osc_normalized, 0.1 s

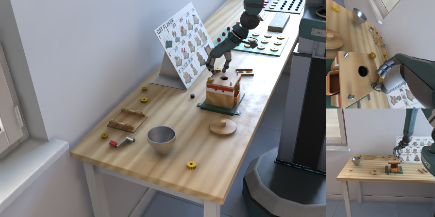R 281 -376 131, -8 -8 -99, 61 -79 1, 28, tips 16 25 124, 21 68 125, 4 68 125. Base. Camera 1603 63 849, -74 -40 -54, -45 89 -5

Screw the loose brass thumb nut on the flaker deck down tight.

[-0.019, -0.011, 0.000, -0.052, 0.066, 0.098, 0.40, 0.000, 0.000, 0.000, 0.000, 0.000, 0.000, 0.000, 0.000, 0.000, 0.000, 0.000, 0.000]
